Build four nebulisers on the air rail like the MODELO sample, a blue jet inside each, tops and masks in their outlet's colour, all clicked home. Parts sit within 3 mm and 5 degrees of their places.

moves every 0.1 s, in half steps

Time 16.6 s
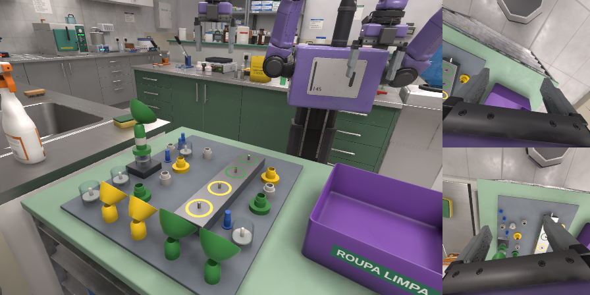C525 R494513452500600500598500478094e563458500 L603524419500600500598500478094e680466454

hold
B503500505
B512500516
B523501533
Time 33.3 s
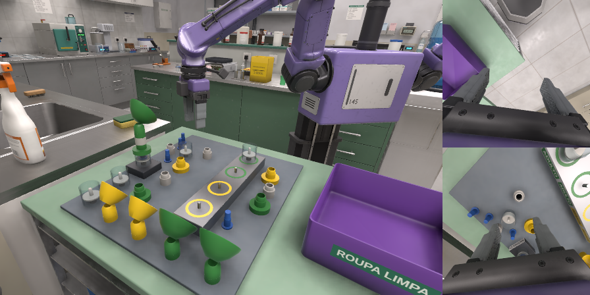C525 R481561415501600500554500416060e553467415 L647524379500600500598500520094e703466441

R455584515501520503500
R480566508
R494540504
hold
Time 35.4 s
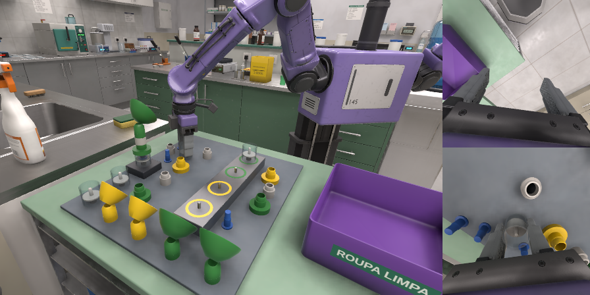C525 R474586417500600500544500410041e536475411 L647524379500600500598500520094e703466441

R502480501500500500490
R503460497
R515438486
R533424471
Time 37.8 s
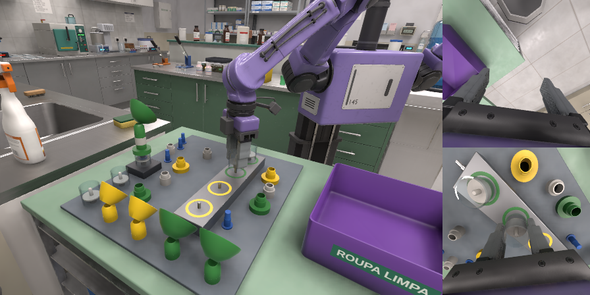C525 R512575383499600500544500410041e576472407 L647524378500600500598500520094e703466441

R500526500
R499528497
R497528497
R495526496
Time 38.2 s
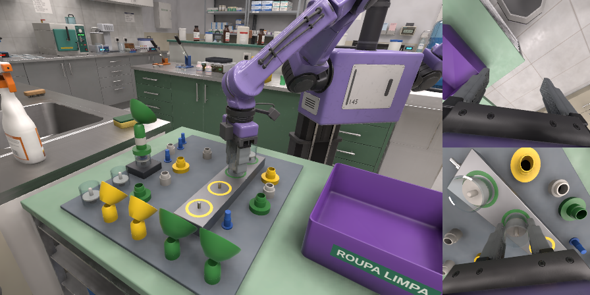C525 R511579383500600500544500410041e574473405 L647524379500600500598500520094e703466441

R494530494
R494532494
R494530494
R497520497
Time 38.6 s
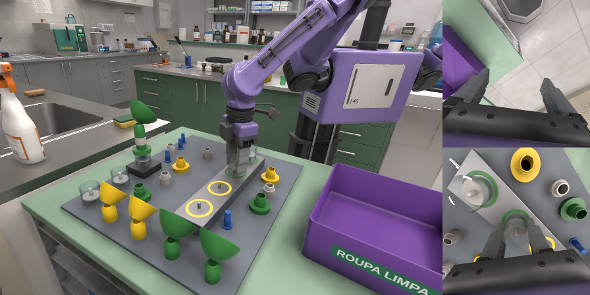C525 R511579383500600500544500410041e573473405 L648524380500600499598501520094e703466441

R499510497
R501504498e514500502
R500498500e514500502
R502496501
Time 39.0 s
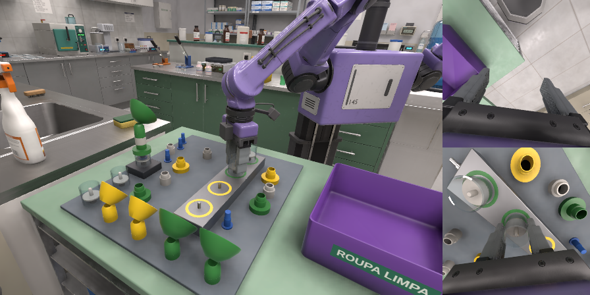C525 R511579383500600500544500410041e575473406 L647524379500600500598500520094e703466441

hold
hold
hold
R502496501500500500515
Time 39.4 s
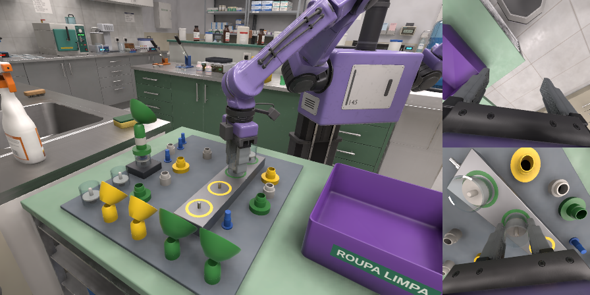C525 R511579383500600500544500410041e575473406 L647524378500600500598500520094e703466441

hold
hold
hold
R498498499
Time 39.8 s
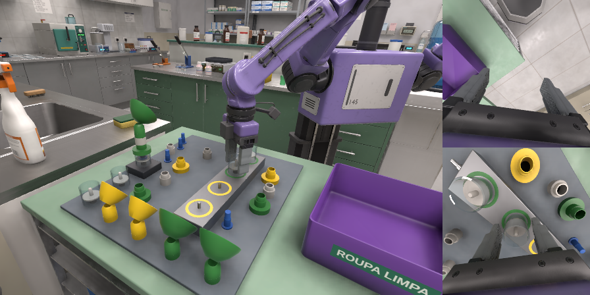C525 R512578383500600500544500410056e575473406 L647524379500600500598500520094e703466441

R500482500
R500458500
R496430499
R487410496499500502504
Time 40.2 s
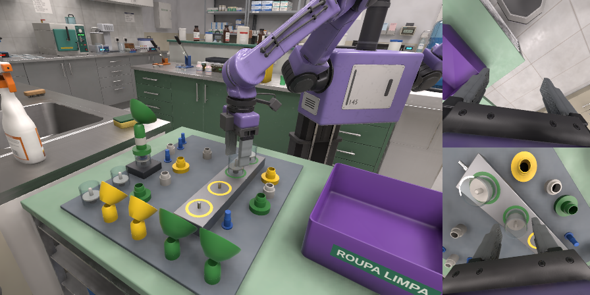C525 R511571383500600500544500410056e577471408 L647524378500600500598500520094e703466441

R466404487e502484520
R442410477e477490505
R417434465e442502483
R398460458501500498500e414510472
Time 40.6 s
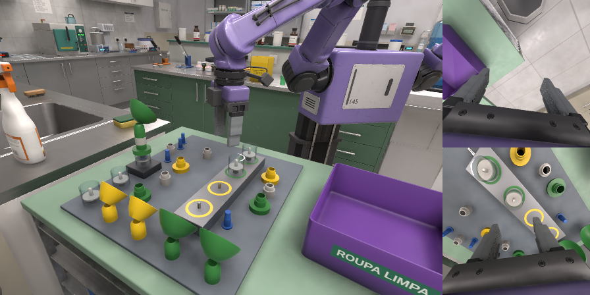C525 R502557379499600500544500410060e575469410 L647524379500600500598500520094e703466441

R384482456e395522466
R375492457e387530465
R373498465
R370500474
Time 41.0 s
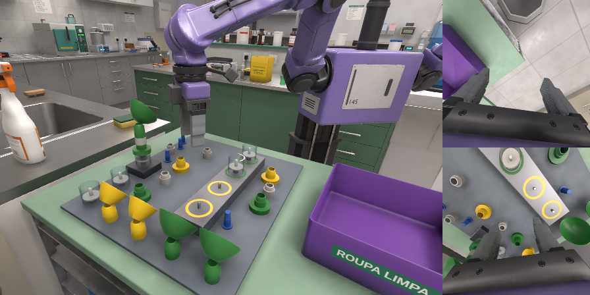C525 R481555372500600500544500410060e557473405 L647524378500600500598500520094e703466441

R368502486
R366504499
R367504509
R368508518e386562514
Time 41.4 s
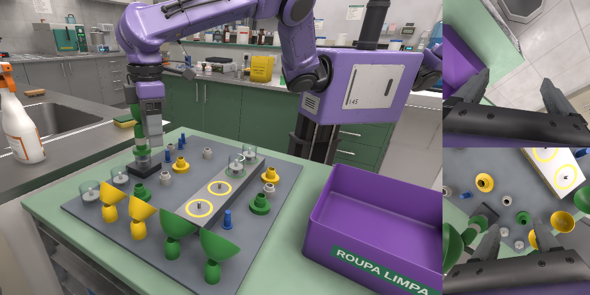C525 R459555372500600500544500410060e537480405 L647524378500600500598500520094e703466441

R375522522e388572516
R386542522500500500500e396586517
R410570517
R435590513
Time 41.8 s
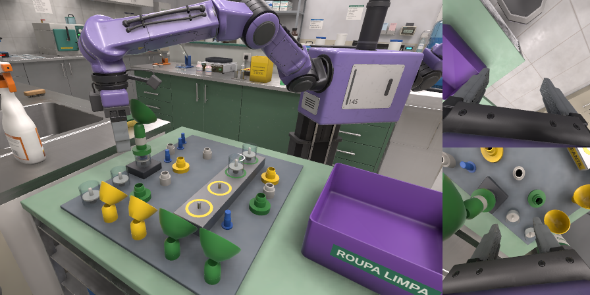C525 R441562375501600501544500410060e519494407 L647524379500600500598500520094e703466441

R462590507
R482576503
R496548501
hold
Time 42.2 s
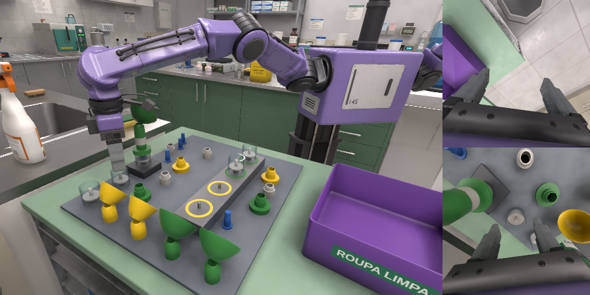C525 R438574376501600501544500410060e514502407 L647524378500600500598500520094e703466441

hold
hold
hold
R500512500
R500526500
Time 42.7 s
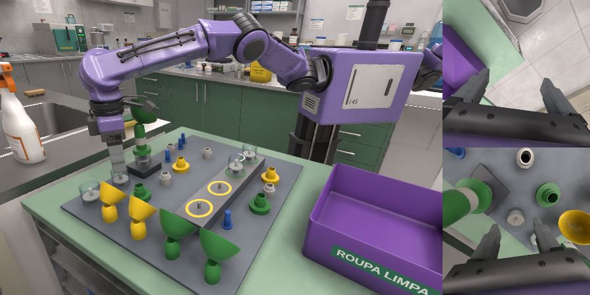C525 R438575376500600500544500410060e514502407 L647524378500600500598500520094e703466441

R499544502
R497552501
R499552502
R500542500
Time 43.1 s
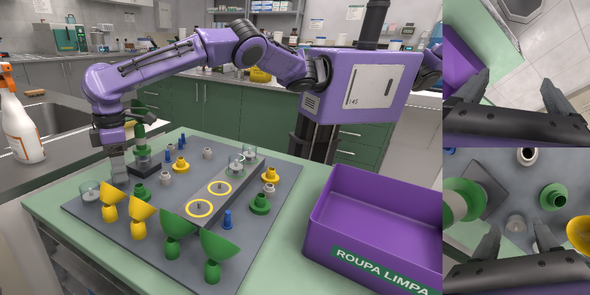C525 R438583376500600500544500410060e513506407 L647524378500600500598500520094e703466441

R502526501
hold
R499502502
R499500502500500500460
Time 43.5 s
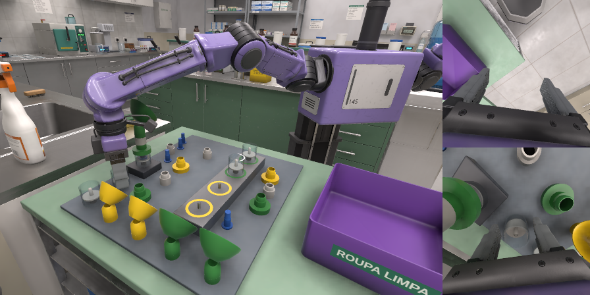C525 R438586376500600500544500410060e512507406 L647524378500600500598500520094e703466441

R500500500500500500460
R500500500500500500460
R500500500500500500490
R500496500500500500490
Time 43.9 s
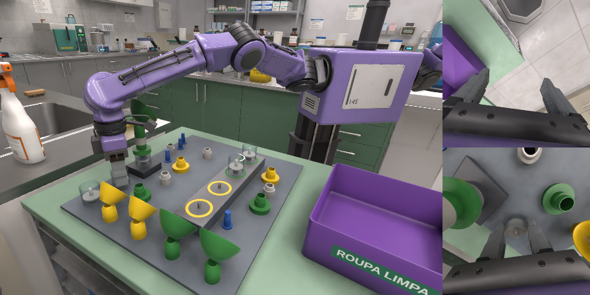C525 R438586376500600500544500410041e512507406 L647524379500600500598500520094e703466441

R503478499500500500490
R508456496
R525432487
R546422475
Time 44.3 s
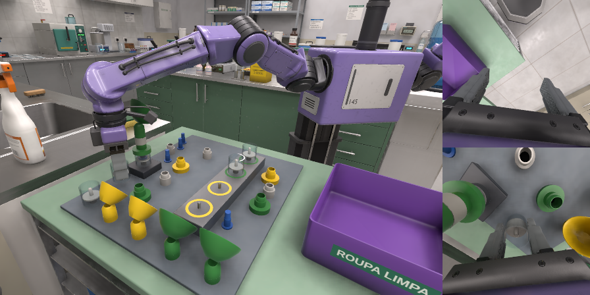C525 R440579375500600500544500410041e514504406 L647524379500600500598500520094e703466441

R574432459e569436470
R597456447
R615478445
R623490445
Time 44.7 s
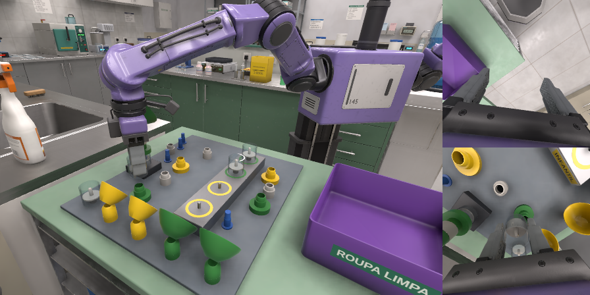C525 R455572367500600500544500410041e526493401 L647524378500600500598500520094e703466441

R629494458
R633494472
R636496489e612450492
R636496502e613452501
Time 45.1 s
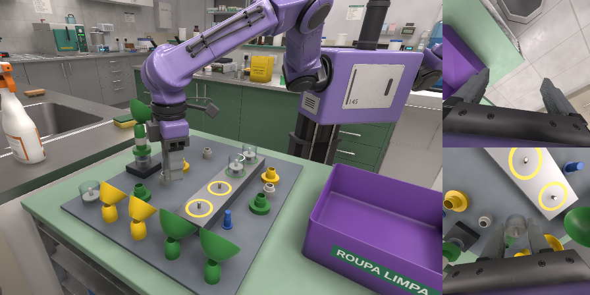C525 R477571362500600500544500410041e544484398 L647524378500600500598500520094e703466441

R635496512e613456509
R629498519
R603506519
R575516514
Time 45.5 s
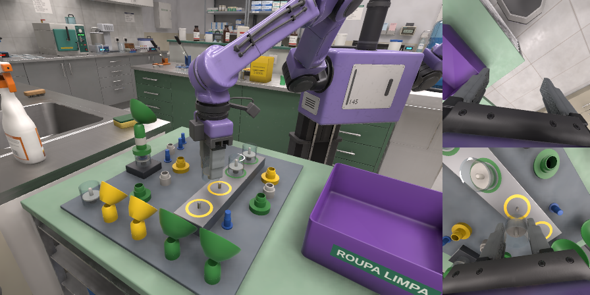C525 R497571365500600500544500410041e561477400 L647524379500600500598500520094e703466441

R542516507
hold
R504504501500500500500
hold
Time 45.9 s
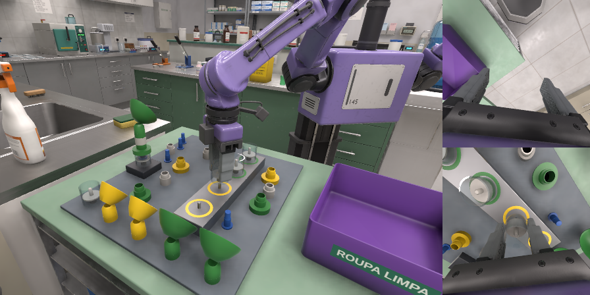C525 R501573365500600500544500410041e565476401 L647524378500600500598500520094e703466441

hold
hold
R500504500
R501512498499500502500
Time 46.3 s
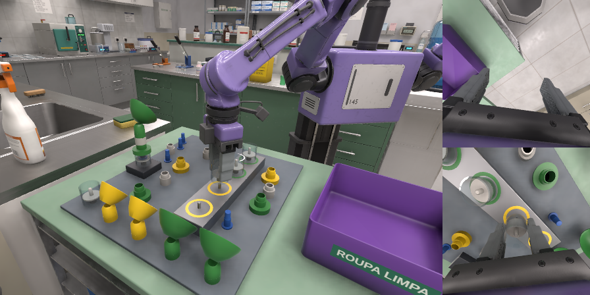C525 R501573366500600500544500410041e565476401 L647524379500600500598500520094e703466441

R500516500
R500518500
R500522500
R500526500
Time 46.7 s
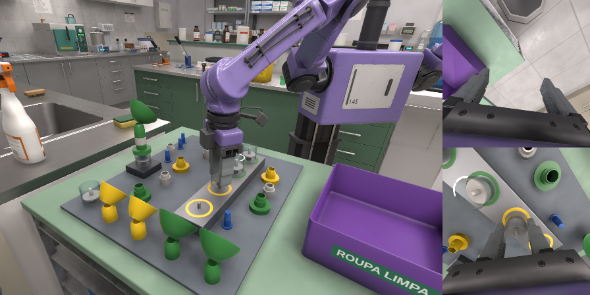C525 R501576365499600500544500410041e564477400 L647524379500600500598500520094e703466441

R499530497
R497528497
R495526496
R494532494
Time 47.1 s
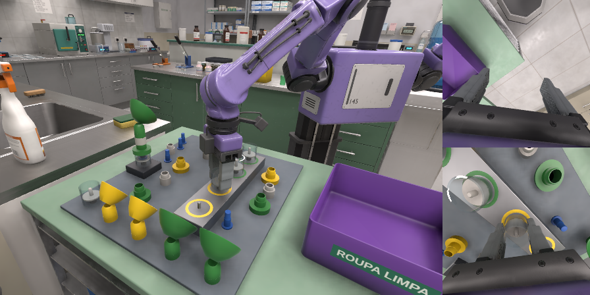C525 R501579365500600500544500410041e563479398 L648524379500600500598500520094e703466441

hold
hold
R495520496e506508494
R499510497
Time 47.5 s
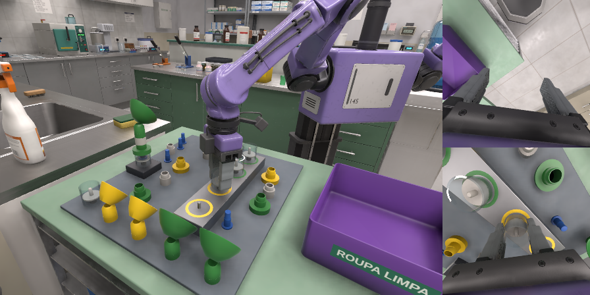C525 R501579365499600500544500410041e563479398 L648524379500600500598500520094e703466441

R500502500
R500496500
R502496501
hold
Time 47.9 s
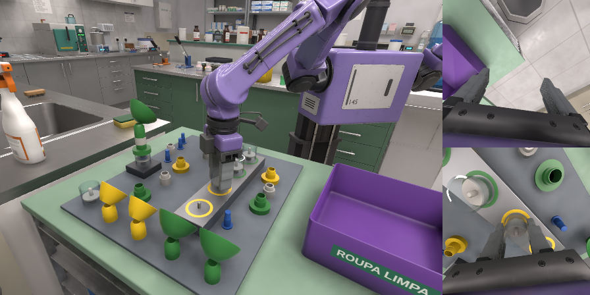C525 R501579365499600500544500410041e564479399 L647524378500600500598500520094e703466441

hold
R502496501500500500515
hold
hold
hold
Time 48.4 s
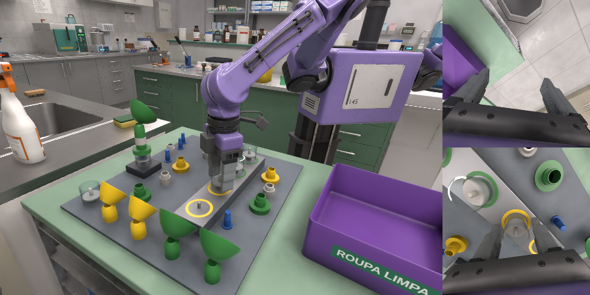C525 R501578365499600500544500410056e564478399 L647524379500600500598500520094e703466441

R500496500
R500480500
R498456499
R492428499
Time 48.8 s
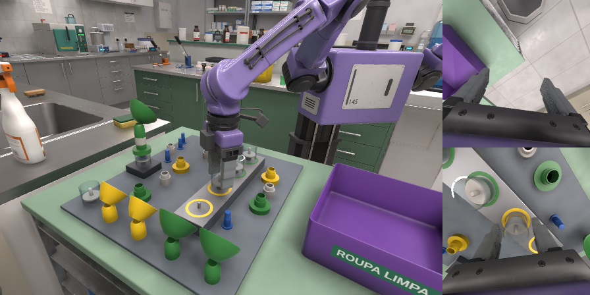C525 R501575365499600500544500410056e565477400 L647524378500600500598500520094e703466441

R481406500499502502504
R456404498499504504500e493480521
R430414496498504506500e474490510
R399440493497506510500e448506498
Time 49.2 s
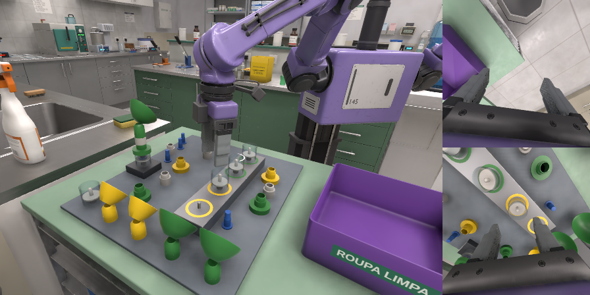C525 R495560365497600499543500410060e564474403 L647524379500600500598500520094e703466441

R377464490494506511500e428518489
R365484490494508513500
R360494490494508513500
R360500490496508513500
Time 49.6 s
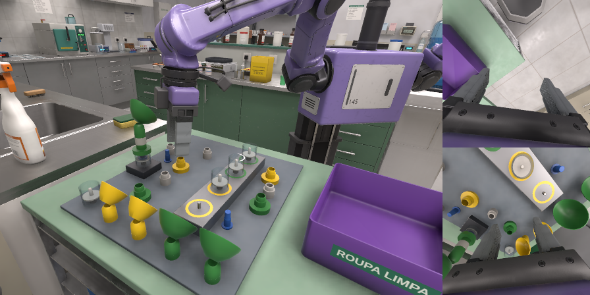C525 R474555363491600496539500408060e551477402 L647524378500600500598500520094e703466441

R360500490494508513500
R358502490493508515500
R358506490493508515500e399568501
R365520490495508515500e401582501
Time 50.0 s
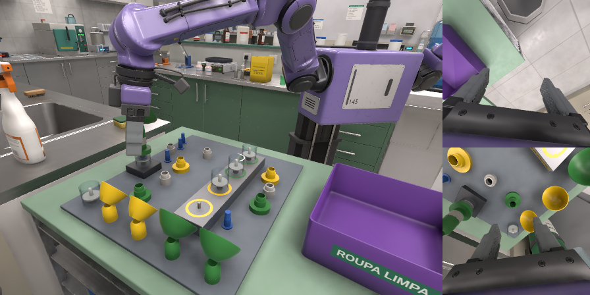C525 R451555362484599494535500406060e534486401 L647524378500600500598500520094e703466441

R375538491496506513500e403592506
R399568493496506511500e418592507
R426588495e437586505
R455592496
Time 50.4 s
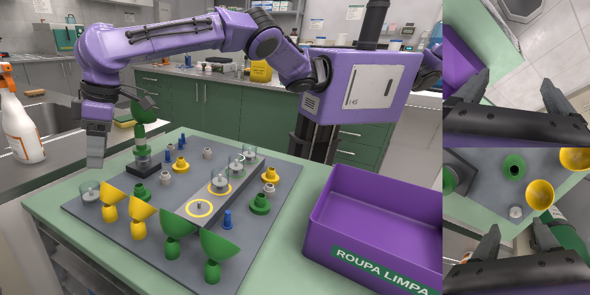C525 R433564360479597494531501405060e519501402 L647524378500600500598500520094e703466441

R478578497
R492550498
R500524500
R502508501497500501500
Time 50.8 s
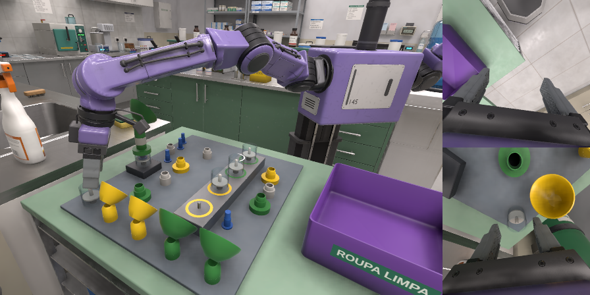C525 R430575360478597493531500405060e516508402 L647524378500600500598500520094e703466441

hold
hold
hold
R498512499
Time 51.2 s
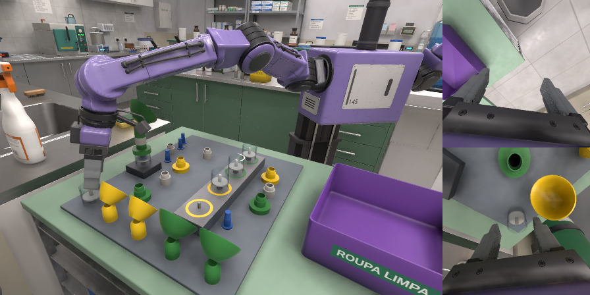C525 R430575360477597492531500405060e517507402 L647524378500600500598500520094e703466441

R494524498
R490542497
R487550494
R487550496
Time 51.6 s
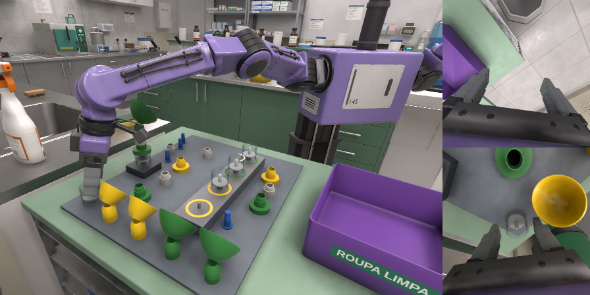C525 R429581360477597492531500405060e515512402 L647524379500600500598500520094e703466441

R489540496
R494524498
hold
hold
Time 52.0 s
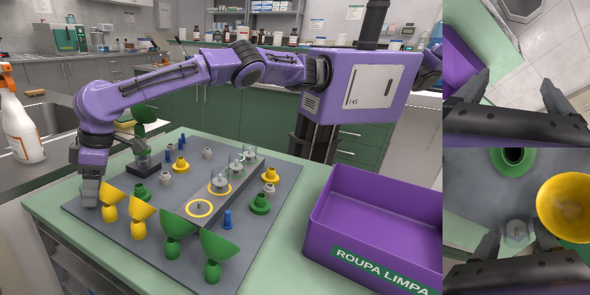C525 R428586359477597492531500405060e513516403 L647524378500600500598500520094e703466441

R500500500500500500460
R500500500500500500460
R500500500500500500460
R500500500500500500490
R500496500500500500490
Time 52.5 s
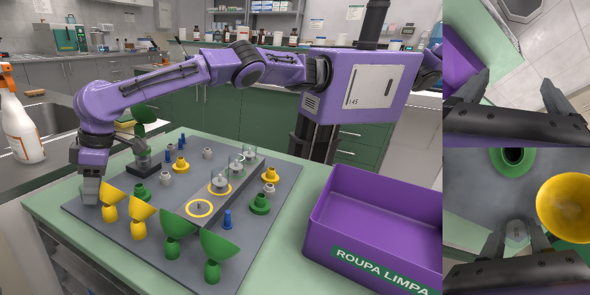C525 R428586359477597492531500405043e513517403 L647524379500600500598500520094e703466441

R500478500500500500490
R502452501
R506422500
R516400503
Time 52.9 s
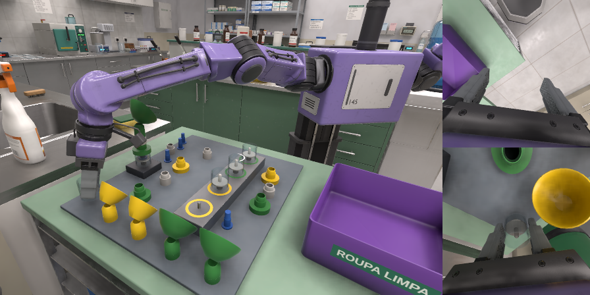C525 R428580359477597492531499405043e513513403 L647524378500600500598500520094e703466441

R538396506e549414486
R566404511
R596428514
R620454518
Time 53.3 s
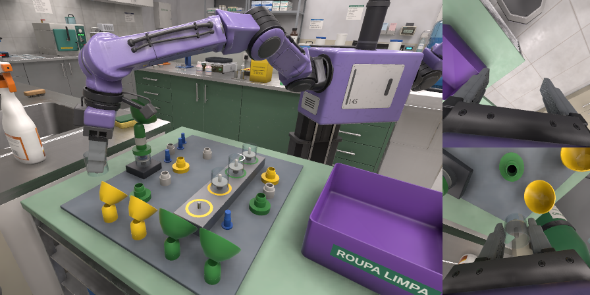C525 R437564360477597492531499405043e524497400 L647524378500600500598500520094e703466441

R636478515
R643492506
R642500489e626452486
R641502472
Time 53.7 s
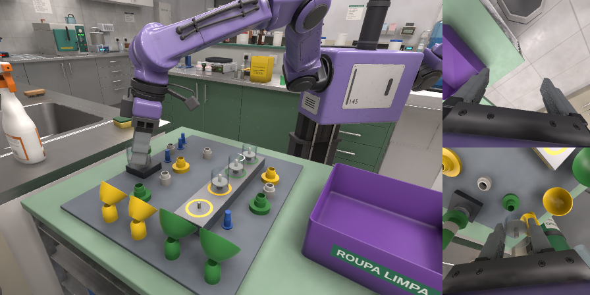C525 R459561361476597491531499405043e545483398 L647524379500600500598500520094e703466441

R637502454
R632506442
R619524438
R605546444
